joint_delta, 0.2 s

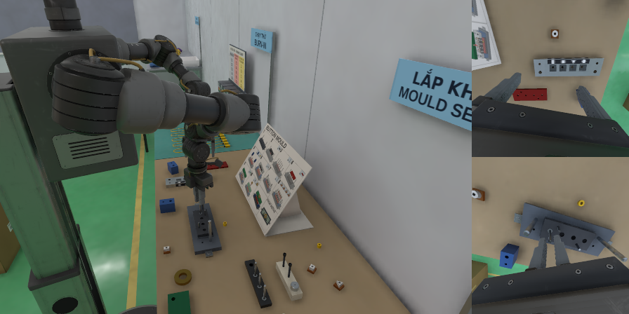R joints 73 -15 -118 88 -66 -16 -5, 342 67 95, 0 0 -100, 32 -95 0, 16. L joints 87 44 -126 108 -54 -13 -145, 439 333 142, 1 0 -100, -90 43 -1, 110. Torso joints 913. Base. Camera 81 -771 728, 39 80 -46, 90 -44 0

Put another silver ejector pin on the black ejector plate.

R530526527563472503547500 L500499500500500500501500 B500500500
